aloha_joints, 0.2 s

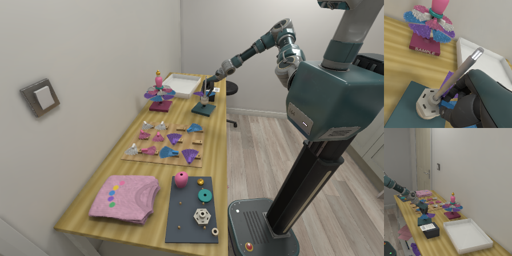R joints 46 118 -85 109 64 -16 62, 314 -582 116, 11 12 -99, 78 -63 1, 0, tips 15 36 124, 16 58 125, 6 44 65, -10 42 58, -22 41 52. Torso joints 705. Base. Camera 534 480 634, -9 -80 -60, -99 10 2
[0.800, 2.059, -1.487, 1.895, 1.115, -0.279, 1.074, 0.00, 0.015, 0.036, 0.124, 0.016, 0.058, 0.125, 0.006, 0.044, 0.065, -0.010, 0.042, 0.058, -0.022, 0.041, 0.052, 0.705, 0.000, 0.000, 0.000]

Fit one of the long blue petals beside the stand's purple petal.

[0.799, 2.058, -1.488, 1.895, 1.115, -0.279, 1.074, 0.01, 0.015, 0.035, 0.124, 0.016, 0.060, 0.125, 0.006, 0.044, 0.066, -0.010, 0.043, 0.058, -0.022, 0.041, 0.053, 0.705, 0.000, 0.000, 0.000]
